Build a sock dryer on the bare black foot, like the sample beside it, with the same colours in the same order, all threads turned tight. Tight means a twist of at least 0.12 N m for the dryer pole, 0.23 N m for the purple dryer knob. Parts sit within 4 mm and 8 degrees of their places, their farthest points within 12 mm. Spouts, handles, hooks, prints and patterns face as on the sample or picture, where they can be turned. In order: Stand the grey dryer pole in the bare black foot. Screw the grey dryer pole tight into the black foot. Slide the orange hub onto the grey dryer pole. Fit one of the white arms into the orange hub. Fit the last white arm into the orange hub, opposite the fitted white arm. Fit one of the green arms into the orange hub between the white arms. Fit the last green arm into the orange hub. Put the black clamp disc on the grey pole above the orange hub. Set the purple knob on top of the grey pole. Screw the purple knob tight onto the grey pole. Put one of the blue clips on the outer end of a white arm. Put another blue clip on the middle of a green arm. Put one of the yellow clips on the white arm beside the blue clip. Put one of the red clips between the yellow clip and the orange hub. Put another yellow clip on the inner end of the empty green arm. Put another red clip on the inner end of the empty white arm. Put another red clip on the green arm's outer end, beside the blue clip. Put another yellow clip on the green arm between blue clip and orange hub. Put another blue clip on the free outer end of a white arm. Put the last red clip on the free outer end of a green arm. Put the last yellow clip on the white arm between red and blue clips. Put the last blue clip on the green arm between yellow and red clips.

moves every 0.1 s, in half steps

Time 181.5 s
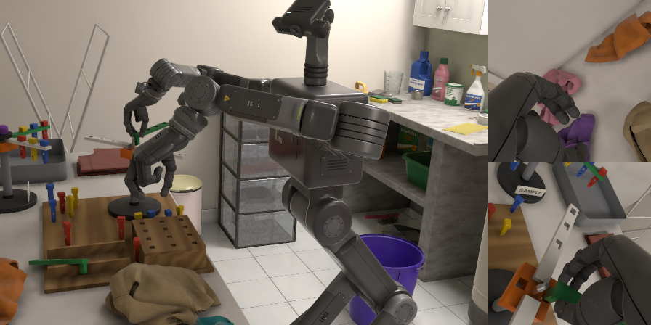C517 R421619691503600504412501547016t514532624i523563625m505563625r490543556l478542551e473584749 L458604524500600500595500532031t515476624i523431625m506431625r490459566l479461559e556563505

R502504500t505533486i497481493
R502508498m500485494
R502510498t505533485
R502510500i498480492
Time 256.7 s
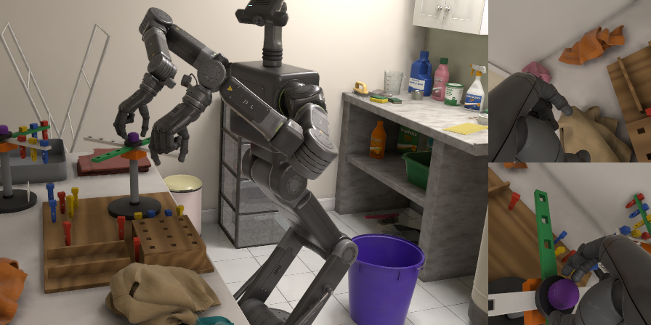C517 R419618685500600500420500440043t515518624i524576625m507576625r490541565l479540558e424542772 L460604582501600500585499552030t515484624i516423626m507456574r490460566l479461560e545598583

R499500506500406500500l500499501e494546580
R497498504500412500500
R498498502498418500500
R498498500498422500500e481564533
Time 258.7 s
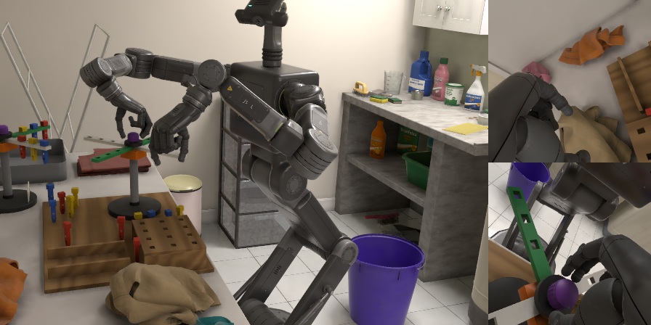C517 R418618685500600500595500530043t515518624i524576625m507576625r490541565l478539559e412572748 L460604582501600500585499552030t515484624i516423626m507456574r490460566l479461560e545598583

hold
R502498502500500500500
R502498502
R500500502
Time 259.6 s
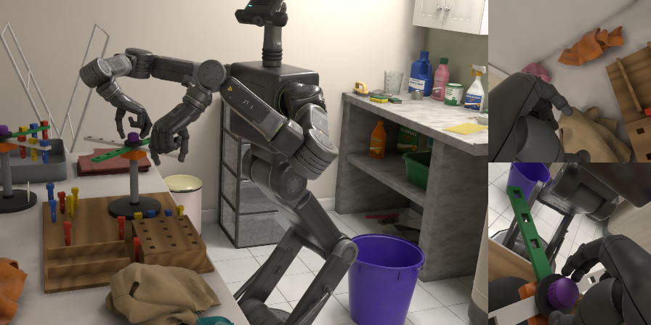C517 R418618685500600500595500530043t515518624i524576625m507576625r490541565l478539559e412572748 L460605583500600501587500549029t515483624i515424626m507456574r490460566l479461560e546598583

L502502570503558515500t500492499i500508499m500500498r500500498l500499498
L503502588502576521500t500497500i500502500m499500500r499500500l500499500
L504504599500586522500t500497500i500504500l501500500
L503504605497590524500t500501501i500498501m500500501r500500501l500500501
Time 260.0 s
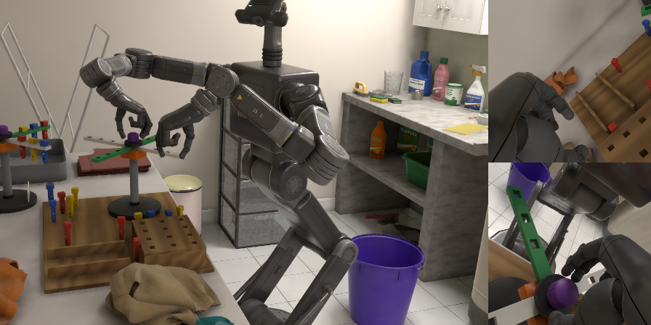C517 R418618685500600500596500530043t515518624i524576625m507576625r490541565l478539559e412572748 L460606599489599504599511503021t515478624i515429625m506456574r490460566l479461559e553602583

L501504604494590527500i500499500
L501506604494588529500t500501500
L501506604490588529500
L501506604486588530500
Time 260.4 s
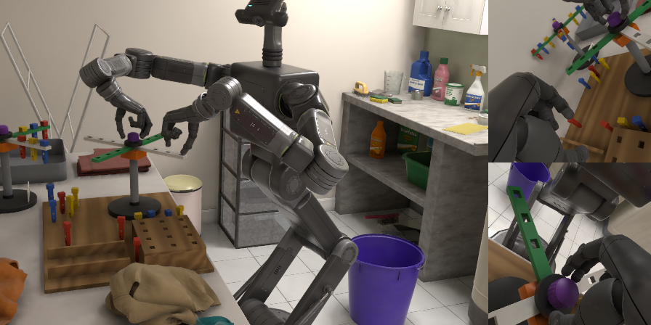C517 R418618685500600500596500530043t515518624i524576625m507576625r490541565l478539559e412572748 L460607617476597510583526451022t515479624i515428625m506456574r490460566l478461560e552609585

L501508604481586531500
L503512605479584532500
L503514605475584534500
L501514604472582535500
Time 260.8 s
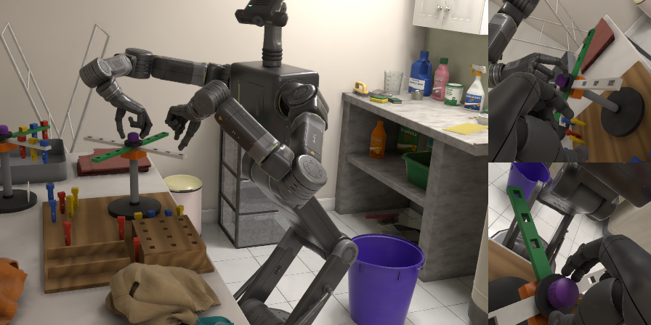C517 R418618685500600500595500530043t515518624i524576625m507576625r490541565l478539559e412572748 L460609638463591516534529410022t515479624i515428625m506456574r490460566l478461560e539617589

L502516602470578535500
L502518598469574534500
L502516582473562531500
L502514562479548524500
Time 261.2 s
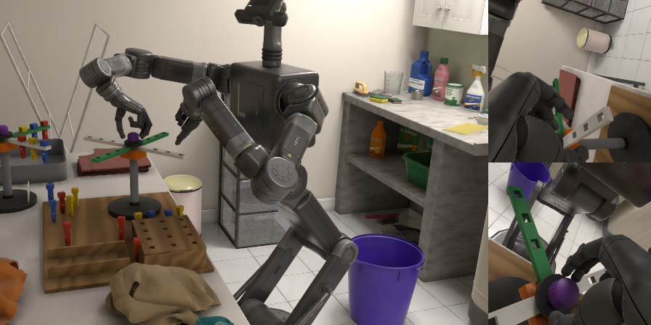C517 R418618685500600500595500530043t515518624i524576625m507576625r490541565l478539559e412572748 L459612659450584521477510403022t515479624i515428625m506456574r490460566l478461560e523620595

L504520540484530517500
L503526525490518510500
L503520513
hold
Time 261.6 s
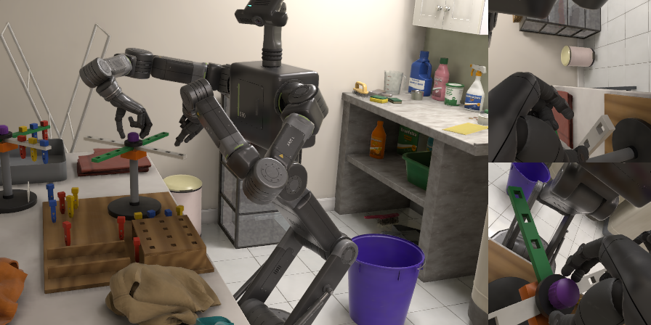C517 R418618685500600500595500530043t515518624i524576625m507576625r490541565l478539559e412572748 L459617666446581523457497410022t515479624i515428625m506456574r490460566l478461560e519622597

L502500500
hold
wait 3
L502498498
hold
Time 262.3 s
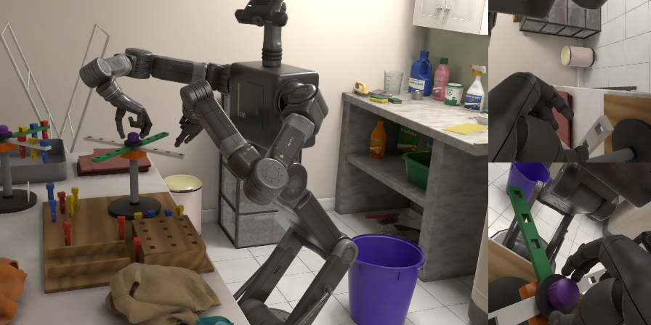C517 R418618685500600500596500530043t515518624i524576625m507576625r490541565l478539559e412572748 L459618666446581523457497410022t515479624i515428625m506456574r490460566l478461560e519622597

hold
hold
L502520502502500498500
L502542502503500496500
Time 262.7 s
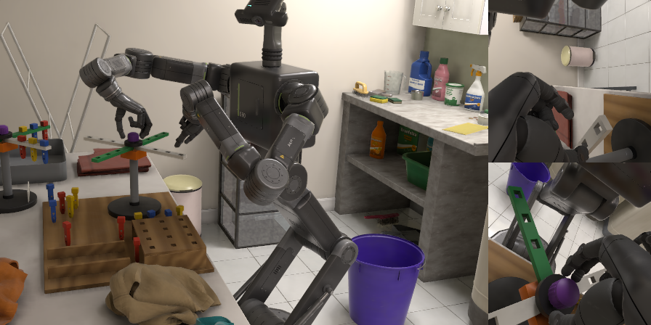C517 R418618685500600500596500530043t515518624i524576625m507576625r490541565l478539559e412572748 L459619666446581524457498410022t515479624i515428625m506456574r490460566l478461560e520623597

L504552501503500496500
L502544500
L502526500
hold
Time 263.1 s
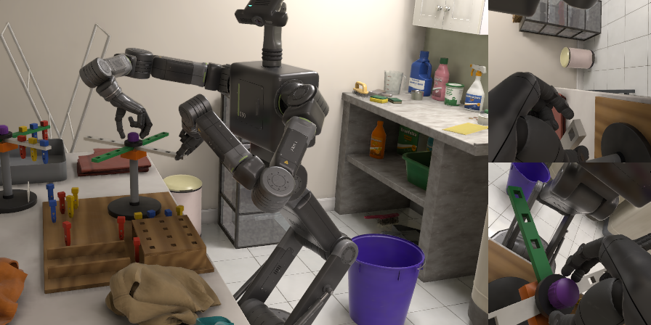C517 R418618685500600500596500530043t515518624i524576625m507576625r490541565l478539559e412572748 L460628666448582525457500410022t515479624i515428625m506456574r490460566l478461560e524628599

hold
hold
Lt500495500i500504500
hold
Lt500495500i500504500
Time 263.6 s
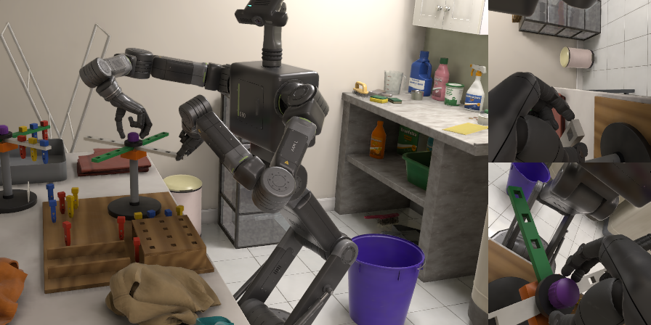C517 R418618685500600500596500530043t515518624i524576625m507576625r490541565l478539559e412572748 L460628666448582525457500410016t515475624i515431625m506456574r490460566l478461560e525628599

Lt500496500i500504500
Lt500496500i500504500
Lt500496500i500504500
Lt500496500i500504500
Lt500501500i500502500
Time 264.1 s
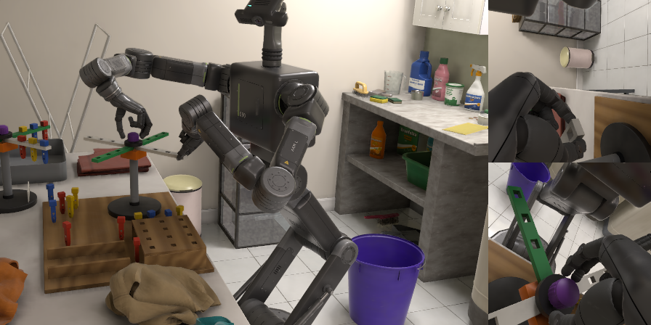C517 R418618685500600500595500530043t515518624i524576625m507576625r490541565l478539559e412572748 L460628666448582525457500410011t515471625i515436626m506456574r490460566l478461560e525628599

Lt500497499i500504499
Lt501492498i501508498m500500497r500500497l501500498
Lt501488497i501510497
Lm500500497r500500497l501500497
L503496505500498500500t501488497i502511497m500500497r500500497
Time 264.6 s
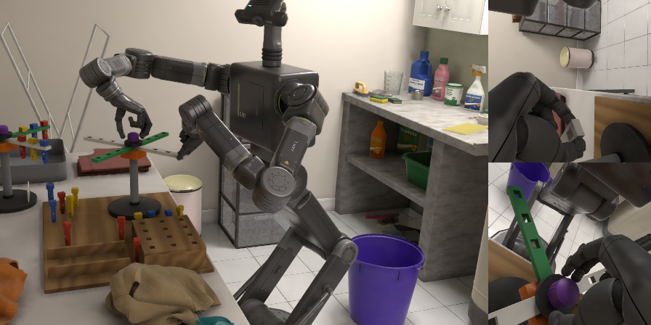C517 R418618685500600500595500530043t515518624i524576625m507576625r490541565l478539559e412572748 L460628666448582524457500410008t515470624i515437625m507456571r490460563l479461557e525628599

L506492511500494500500m500500497r500500497l501500498
L507492514500494500500m500500497r500500497l500500498
Lm500500497r500500497l500500498
hold
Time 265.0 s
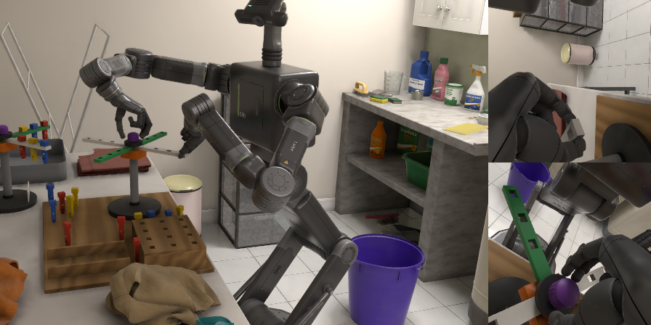C517 R418618685500600500595500530043t515518624i524576625m507576625r490541565l478539559e412572748 L460627668447582523460500408008t515469624i516437625m507456567r490460560l479461555e524628599

Lm500500497r500499498l500499498
hold
Rt500503500i500497500m500497500 Lm500500497r500499498l500499498
Rt500505500i500495500m500495500
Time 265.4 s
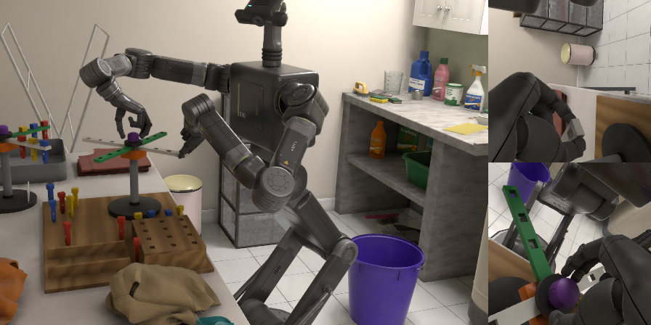C517 R418618685500600500596500530042t515518624i523575625m507575625r490541565l478539559e412572748 L460627668447582523460500408008t515469624i516437625m507456564r490459557l479459552e524628599

R502498502500502500500i500495500m500495500
Rt500504500i500495500m500495500 Lm500499499r499499499l500499499
R504498501500506500500t500504500i500495500m500495500
R502498500500510500500t499504500i500498500m499500500
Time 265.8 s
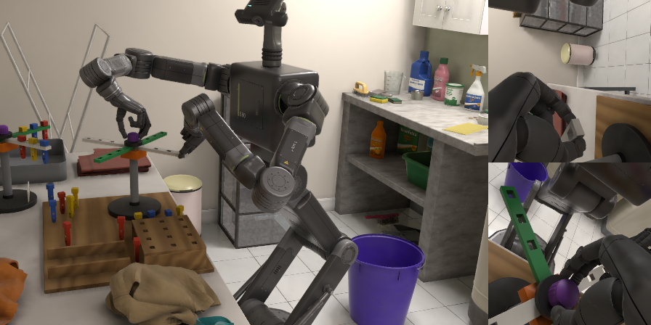C517 R418618685500600500596500527030t516524624i524569626m507570626r490541565l478539559e412572749 L460627668447582523460500408009t515469624i516437625m507455562r490458556l478458551e524628599

R502498500500520500500t499504500i500501500m500501500 Lr500498500
R500498500500538500500t500504499i500497499m500496499e498496530
R502498502500560500500t501510497i499492498m500491497r500500498l501501498
R504498503500584502500t503517495i499488497m499488496r500500497
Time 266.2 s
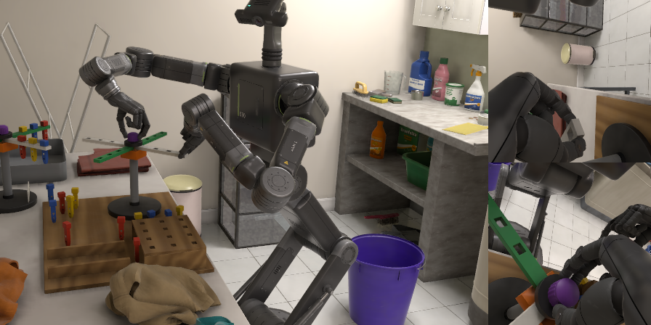C517 R418619685500600500600500495027t514526624i524568625m506569625r490541564l479540558e412572754 L460627668447582523460500408009t515469624i516437625m507455562r490457556l478458551e524628599

R502498502500602502500t503518495r500500497l501500497e502494592
R502498502500610500500r500500497l501500498
R502498502500614500500t503518495r500500497l500500498e517482606
R502498502498614500500i498490497r500500497l500500498
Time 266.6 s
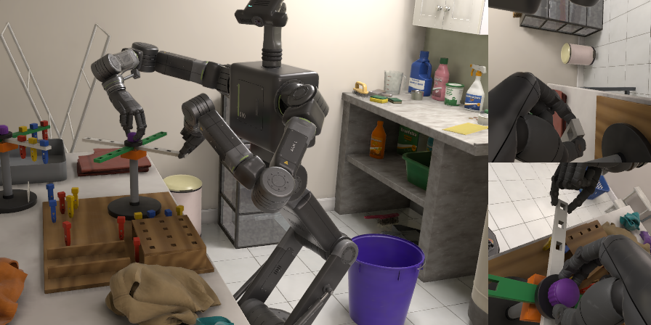C517 R418619686500600501576501435026t515527624i525567625m506568625r490541561l479540556e413570773 L460627668447582523460500408009t515469624i516437625m507455562r490457556l478458551e524628599

R502498502498612500500l500500498e528466583
R504498501498602500500i498489497r500501497l500501498e531448559
R504498501500592502500
R504498501500584502500r500501498l500501498
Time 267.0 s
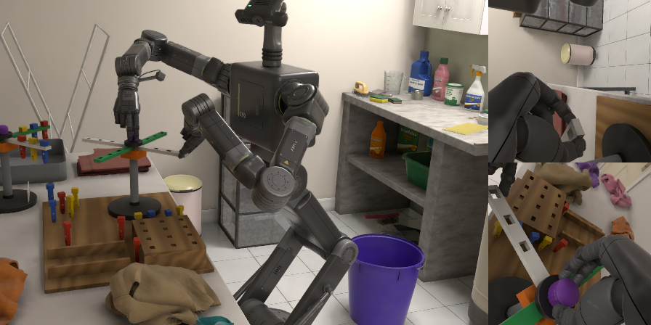C517 R419619686500600500514500401026t515527624i524567625m506568625r490541558l478541553e419561786 L460627668447582523460500408009t515469624i516437625m507455562r490457556l478458551e524628599

R502498500500578500500
R502498500500576500500r500501498l500501498
R504498501500578500500e504478482
R504498501500584500500e487508473
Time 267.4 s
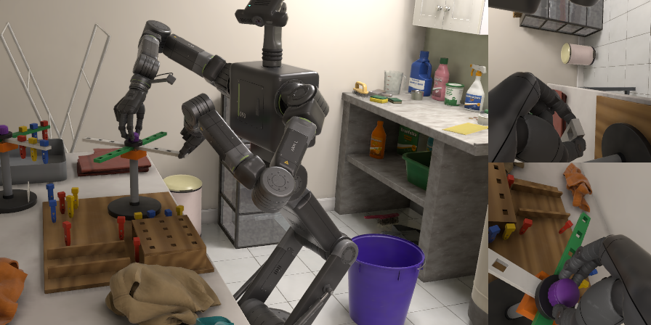C517 R419619686500600500461500408026t515527624i524567625m506568625r490542556l478542551e422553785 L460627668447582523460500408009t515469624i516437625m507455562r490457556l478458551e524628599

R502498500500590500500e477522454
R502498500500598500500
R502498498500606500500
R502498498502612500500e503456386
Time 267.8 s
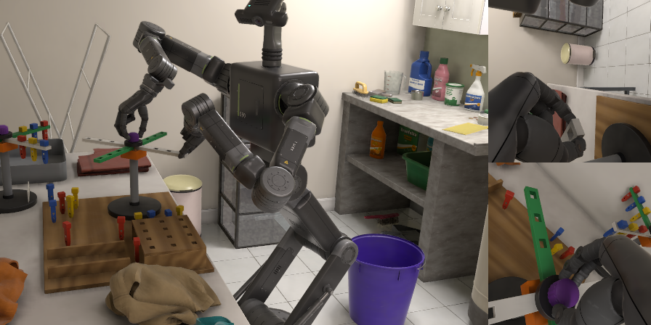C517 R419619685501600500408501461026t515526624i524567625m506568625r490542556l478542551e419553772 L460627668447582523460500408009t515469624i516437625m507455562r490457556l478458551e524628599

R502498498502614500500
R502498498502612500500e519462387
R502498500500612500500t504519494r499501500e523472395
R502498500500614500500
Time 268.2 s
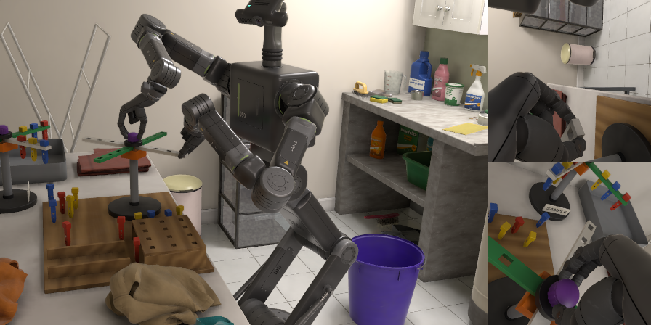C517 R419619685500600500407500538026t515526624i524567625m506568625r490543556l478542551e422546750 L460627668447582523460500408009t515469624i516437625m507455562r490457556l478458551e524628599

R500498500502614500500e528484414
R500498500502612500500e538474422
R500498500500612500500e533482437
R500498500498602500500e517500457
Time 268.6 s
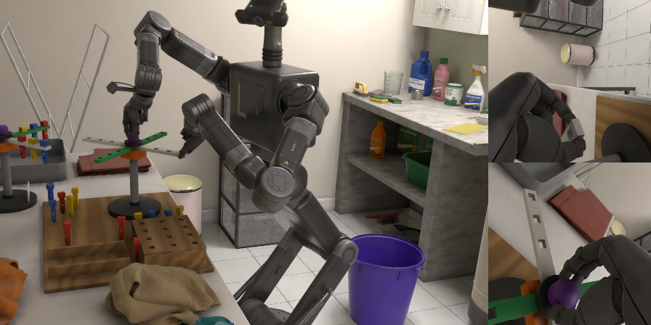C517 R419619685500600501461499592026t516527624i524567625m506568625r490543556l478542551e427542734 L460627668447582523460500408009t515469624i516437625m507455562r490457556l478458551e524628599

R502498502500590498500e538476455
R502498502500578500500e566450444
R500496500498550502500e555458458
hold
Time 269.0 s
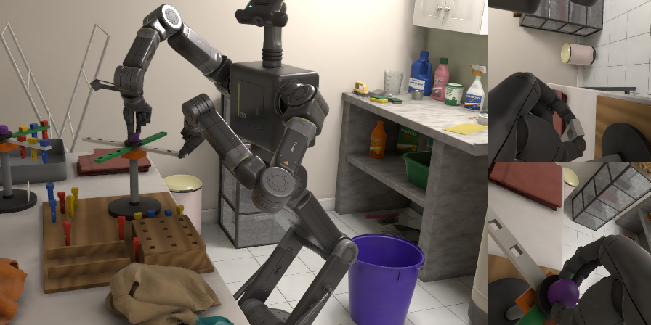C517 R419619685499600501505499600026t516527624i524567625m506568625r490543556l478542551e437536725 L460627668447582523460500408009t515469624i516437626m507455562r490457556l478458551e524628599

hold
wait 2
R502498500t501509498i499494499m500495499
Rt500499500i500499500m500499500
R502496500498498500500i500501500m500501500
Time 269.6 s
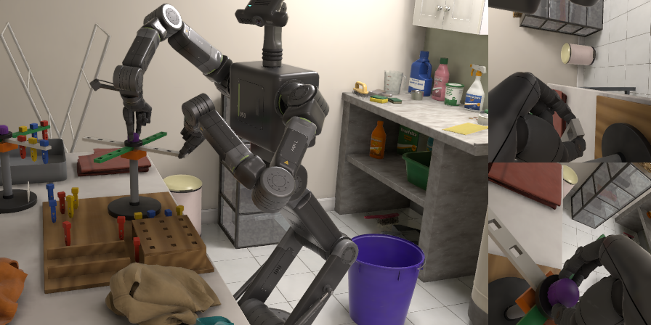C517 R418619685500600500505500600027t516526624i524568625m506568625r490543556l478542551e437536725 L460627668447582523460500408009t515469624i516437625m507455562r490457556l478458551e524628599

R502498500498492498500t500499500i500501500m500501500e494502507
R502498500500474498500t500498500i500502500m500502500e485508515 L502498500
R502498502500452500500t500497500i500502499m500502499e479510524 L500498498
R502498502500422500500t500494500i499506499m500506499r500498504l500499503e481500535 L500498498500502500500
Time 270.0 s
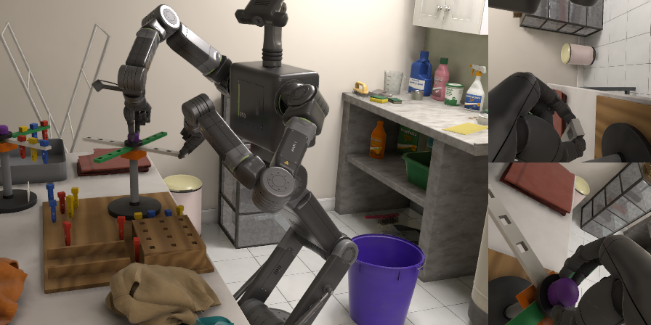C517 R419619685501600500487500599033t516523624i525571625m505571625r490543556l478542551e435537727 L460627667447582523460500408009t515469624i516437625m507455562r490457556l478458551e524628599

R502498502500402500500r500499504e478498547 L500498500
R504498503498390500500i499504500m501503500r500498507l501498505e472504560 L500496500500502500500
R504498503498388500500t499498500l500500503e467508571 L500498500
R502498502498388502500i500500501r500500503l500501503
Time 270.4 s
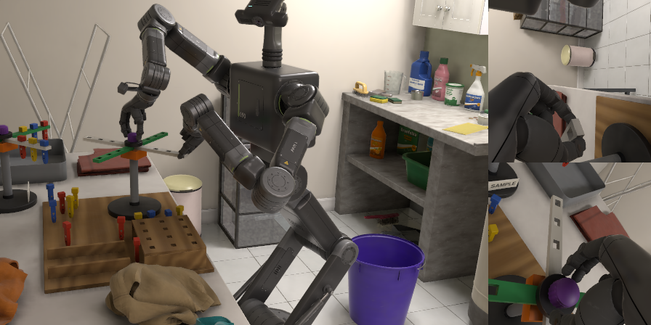C517 R419619685501600500431501572042t516519624i524576625m506576625r490541562l478540555e429537739 L460627667447582524459500409009t515469624i516437626m507455562r490457556l478458551e524628598

R500498502500390502500r500500502l500500502
R501498504500388502500r500500502e481504594
R502496502500388500500
R503498505500388500500r500500501l501500501e481526614
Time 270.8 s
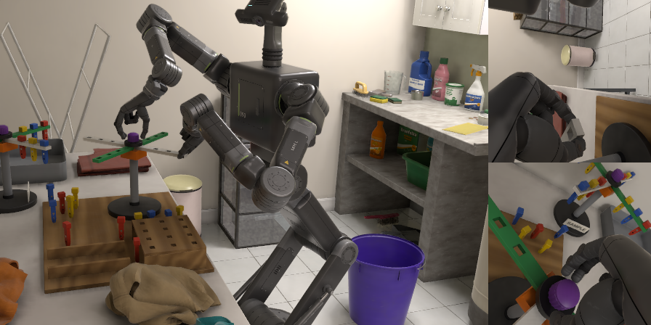C517 R419619685501600501400501492043t515518624i524576626m506576625r490540565l478540558e425539757 L460627667447582524459500409009t515469624i516437625m507455562r490457556l478458551e524628599

R501498504498390500500
R501498504498394500500e488548610
R499498504498400500500l500499501
R500500502500408500500e496542571
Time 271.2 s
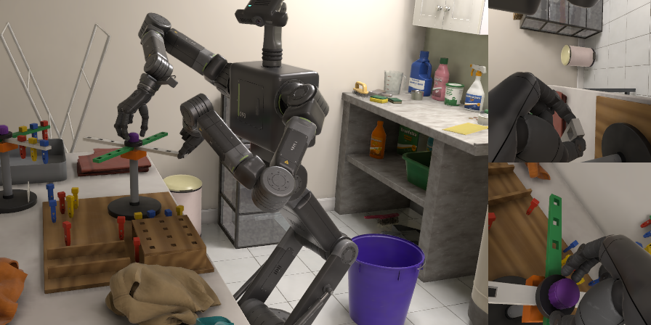C517 R419619686500600501433501426043t515518624i524576626m506576625r490540566l478540559e423547779 L460627667448582524459500409009t515469624i516437625m507455562r490457556l478458551e524628599

R498498500500416500500
R498498500498422500500
R498498500498422500500e481568525
R500500502500420500500e473586513
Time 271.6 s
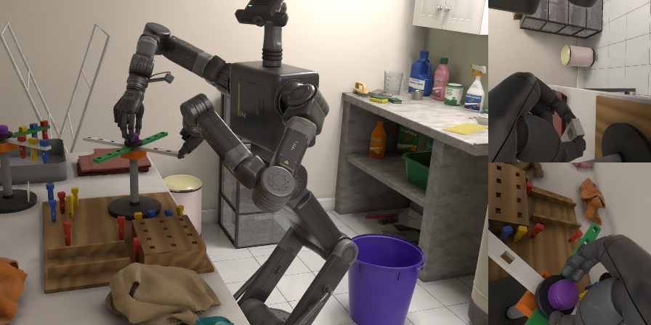C517 R419618685500600500483500402043t515518624i524576626m506576625r490540566l478539559e421557787 L460627667447582524459500409009t515469624i516437626m507455562r490457556l478458551e524628598

R500500502500418500500
R500498502500412500500
R500498500500404500500
R502498498500398500500
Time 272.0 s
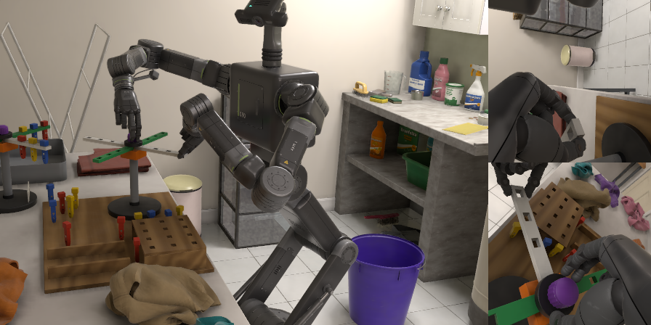C517 R418619686500600501534501406043t515518624i524576626m506576625r490540566l478539559e416570782 L460627667448582524459500409009t516469624i516437625m507455562r490457556l478458551e524628598

R502498498498392500500e477526422
R502498498498388500500
R502498500498386500500e488508400
R502500500500388502500
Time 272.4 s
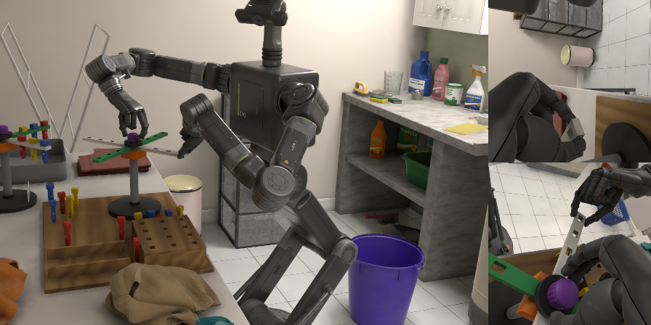C517 R418619686500600500589500455043t515518624i524576626m506576625r490540566l478539559e412574765 L460627667447582524459500409009t516469624i516437625m507455562r490457556l478458551e524628599

R500498500500388502500
R502498498502418502500e503498423
R502498500502462502500
hold
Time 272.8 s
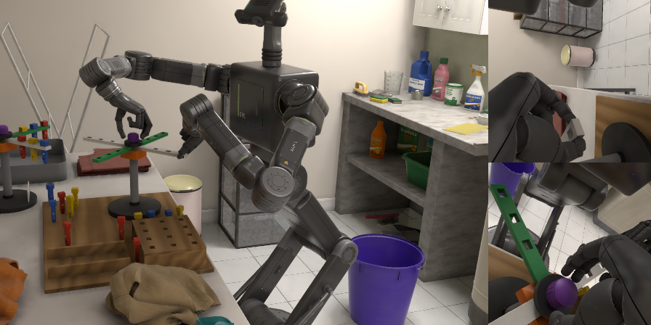C517 R418619685500600499598500519043t515518624i524576626m506576625r490540566l478539559e412574751 L460627667447582524459500409009t515469624i516437626m507455562r490457556l478458551e524628598

hold
hold
hold
Rt500503501i500495500m500497501
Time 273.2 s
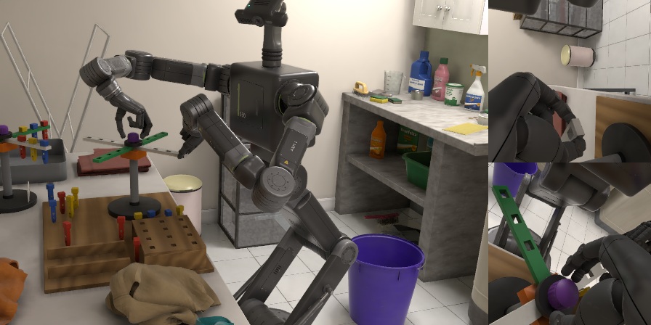C517 R418619685500600500598500520043t515518624i524576626m506576625r490540566l478539559e412574751 L460627667447582524459500409009t515469624i516437626m507455562r490457556l478458551e524628599

Rt500504501i500494500m500496501
R502498500500502500500t500504500i500494500m500495500
R502498500500506500500t500505500i500494500m500494500
R502498502500512500500t500505500i500494500m500494500
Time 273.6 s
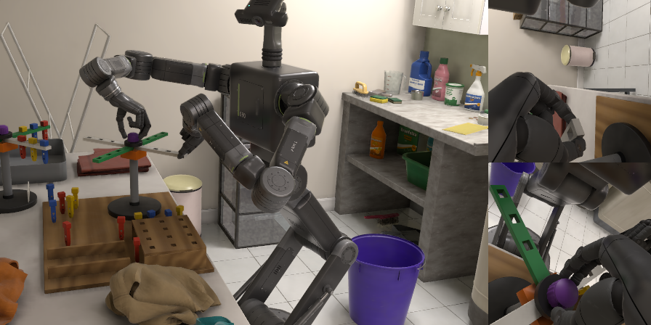C517 R418619685500600500598500518032t515523624i524570626m506570626r490540566l478539559e412574751 L460627667447582524459500409009t515469624i516437626m507455562r490457556l478458551e524628598

R502498502500520500500t500504500i500499500m500494500
R500498502500538500500t500503499i500496499m500498499
R500500502500560500500t502511497i499492498m500495497r500500499l501500499e500496551
R500500502500582500500t502518495i498489497m499491496r500500497l501501497
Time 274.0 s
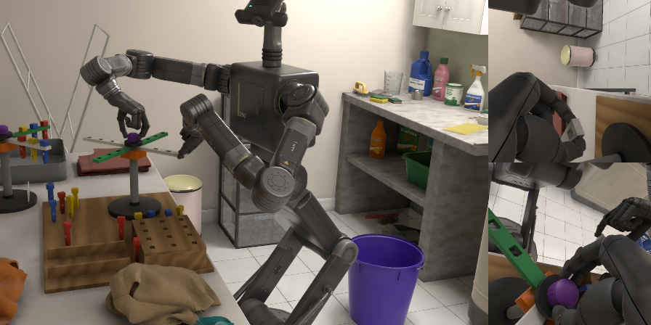C517 R418619685500600500599500485028t514525624i524568626m507568625r490540565l479539559e411574757 L460627667448582524459500409009t515469624i516437626m507455562r490457556l478458551e524628599

R500498502500598500500t503520494i498488496m499489496
R502498502500606500500t503519495r500500497l501500497e511492598
R502498502500610502500r500500497l500500498
R500498500500610502500i498488497m500490497l500500498e523472588
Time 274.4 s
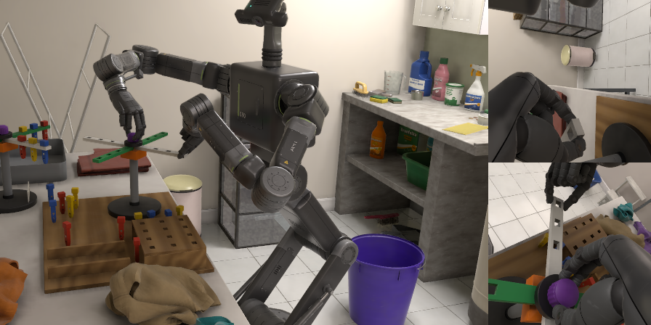C517 R418619685500600501571501429027t514526624i524567625m506568625r490540561l479540555e413572775 L460627667447582524459500409009t515469624i516437626m507455562r490457556l478458551e524628598

R500498500500608500500r500501497l500501498
R500498500498598500500e527452550
R502498502498590500500r500501497l500501498
R502498502500584502500t502517495i499489497m499493497l500501498
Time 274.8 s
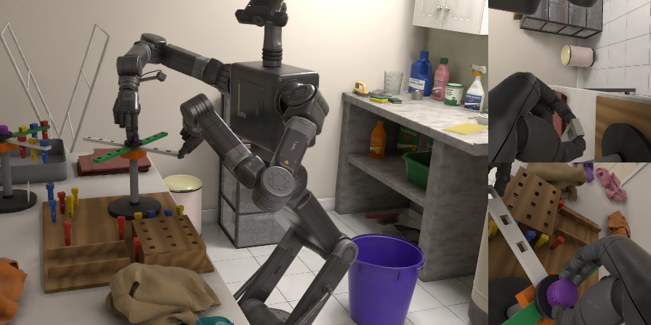C517 R418619686500600501502501400027t515526624i524568626m506567625r490541558l478541552e418564786 L460627667447582524459500409009t515469624i516437626m507455562r490457556l478458551e524628599

R502498500500582500500t501514497i499490498m499494498r500501498
R502498500500582500500t501515496m500493497l500501499
R502498500500586500500t501513497i498491498m500494498r500501499e500474471
R500498500500594500500r500501499
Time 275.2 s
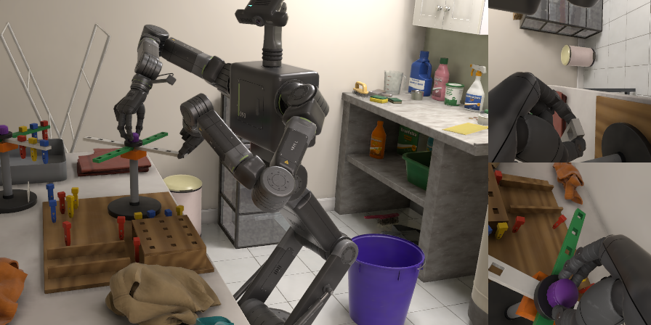C517 R419619685501600501446501416027t515525624i524567626m506568625r490542556l478542551e420556785 L460627667447582524459500409009t515469624i516437626m507455562r490457556l478458551e524628599

R500498500500600500500
R500498500500606500500t502515497e500456408
R500498500500608502500t502515496
R500498500500608500500e511460388
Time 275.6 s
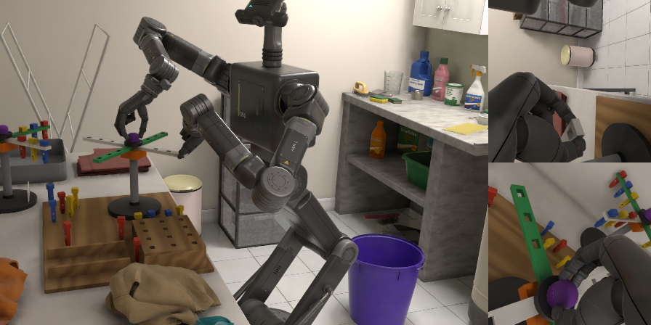C517 R419619685501600500404500474027t515525624i524567626m506567625r490543556l478542551e420549768 L460627667447582524459500409009t515469624i516437626m507455562r490457556l478458551e524628599

R500498500500608500500t502517495i499490497m500493497
R500498500502608500500t502519495i499489497m500492497
R500498500502610500500t503521494e516494403
R502498500500610500500e519494414
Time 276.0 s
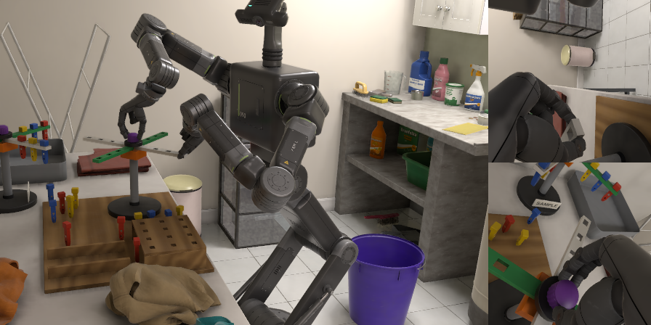C517 R418619685500600500412500547027t514525624i524566625m506567625r490543556l478542551e422545748 L460627667447582524459500409009t515469624i516437626m507455562r490457556l478458551e524628599

R502500502500610500500e532480423
R500498502500610498500e530484435
R500498500500602498500
R502500500500590500500e511504464
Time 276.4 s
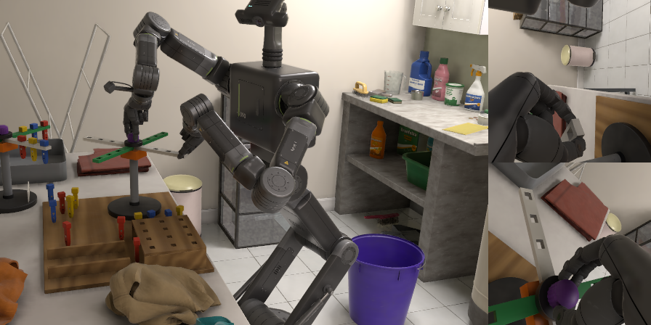C517 R418619685500600500465500594027t513525624i524566626m506567625r490543556l478542551e427543734 L460627667447582524459500409009t515469624i516437626m507455562r490457556l478458551e524628599

R502500502500578500500e546464454
R502498502498556500500e557448459
R500498500498530500500t505520495i498489497
hold
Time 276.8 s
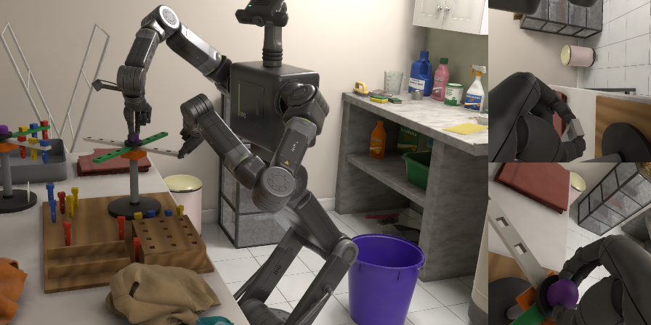C517 R419619685500600500498500600027t514525624i524567626m506568625r490543556l478542551e435537727 L460627667447582524459500409009t515469624i516437626m507455562r490457556l478458551e524628599

R500498502 Lt502490497
hold
Rt503514497i498492498m500494498
Rt501504499i500498499m500498499
Rt500499500i500501500m500501500
R500498500498498500500t500499500i500501500m500501500
R500498500498492500500t500498500i500501500m500502500
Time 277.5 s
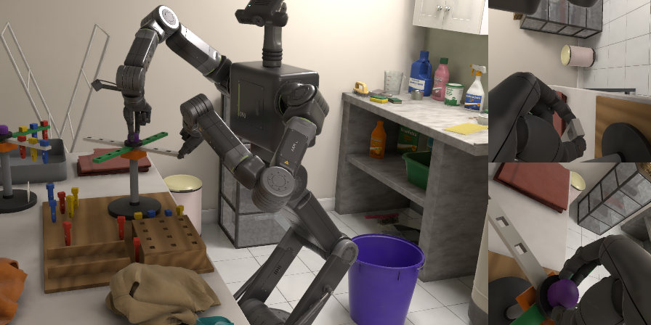C517 R418619685500600500497500600030t514524624i524569626m507569625r490543556l478542551e434537727 L460627667447582524459500409009t516469624i516437625m507455562r490457556l478458551e524628599

R500500502500472500500t500498500i500502500m500502500
R500500502500448500500t500494500i500507500m500506500r500499502l500499501e493500517
R502498500500420500500i500507500m500506500r500500504l501498503e483500533
R504498503500398500500t501496500m500504500r500499503l501498506e476500550
